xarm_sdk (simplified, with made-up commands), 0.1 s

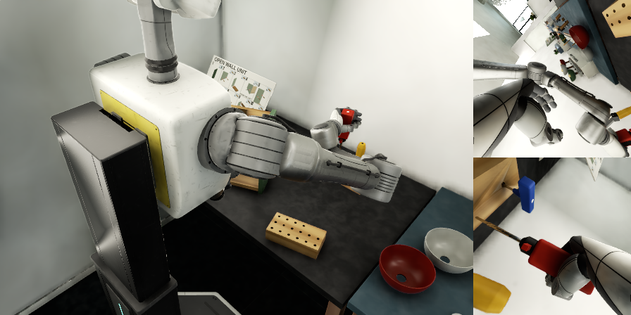R 813 -107 997, 86 -49 -15, 50 86 4, 0, tips 18 43 129, 23 57 132, 6 50 130, -12 57 129. L 397 -78 1052, 99 -7 13, 8 99 -15, 44, tips 14 -21 134, 25 -81 136, 6 -81 135, -11 -82 131. Base. Camera -346 -609 1736, 56 55 -61, 70 -71 0
right.set_servo_cartesian([812.8, -106.9, 997.1, 165.8, 81.3, 135.7])
right.set_gripper_position(0)
right.move_thumb(17.8, 43.1, 128.7)
right.move_index(22.8, 57.1, 131.5)
right.move_middle(6.3, 49.6, 130.4)
right.move_ring(-11.7, 56.7, 129.0)
left.set_servo_cartesian([396.6, -78.0, 1052.3, -48.6, 78.7, -52.9])
left.set_gripper_position(361)
left.move_thumb(13.6, -20.6, 134.4)
left.move_index(25.3, -80.9, 135.6)
left.move_middle(6.4, -80.7, 135.4)
left.move_ring(-11.4, -81.5, 131.3)
base.move(0.0, 0.0, 0.0)

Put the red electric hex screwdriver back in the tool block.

right.set_servo_cartesian([809.7, -106.8, 990.2, 171.6, 80.7, 141.5])
right.move_thumb(17.9, 59.9, 123.5)
right.move_index(21.8, 45.8, 127.3)
right.move_middle(6.0, 49.3, 129.9)
right.move_ring(-11.5, 55.0, 128.8)
left.set_servo_cartesian([396.6, -78.0, 1052.1, -48.6, 78.7, -53.0])
left.set_gripper_position(360)
left.move_thumb(13.7, -20.4, 134.4)
left.move_index(25.6, -80.9, 135.2)
left.move_middle(6.3, -80.8, 135.4)
left.move_ring(-11.4, -82.1, 131.3)
base.move(0.1, 0.0, 0.0)
